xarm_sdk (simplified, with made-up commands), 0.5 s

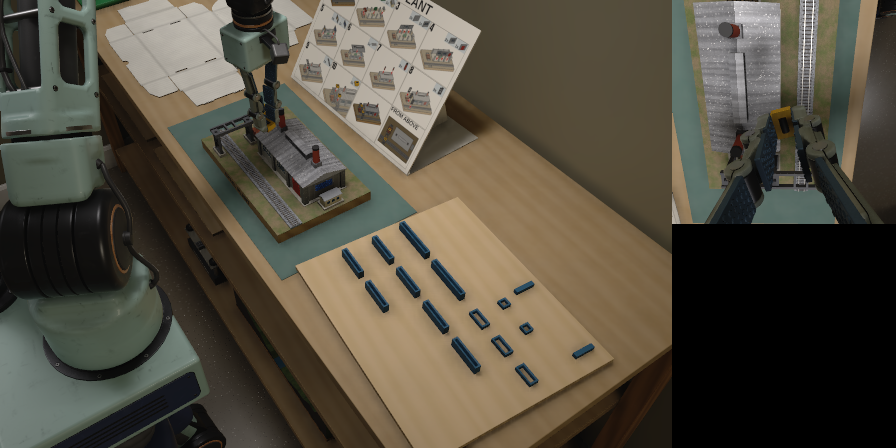R 419 323 166, 0 -1 -100, -97 -25 0, 17. Base. Camera 22 -524 871, 37 58 -73, 83 -55 -2
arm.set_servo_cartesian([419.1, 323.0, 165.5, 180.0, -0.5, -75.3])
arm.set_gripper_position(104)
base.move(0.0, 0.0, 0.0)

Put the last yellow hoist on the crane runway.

arm.set_servo_cartesian([398.8, 426.8, 136.1, 180.1, -0.3, -90.2])
arm.set_gripper_position(1)
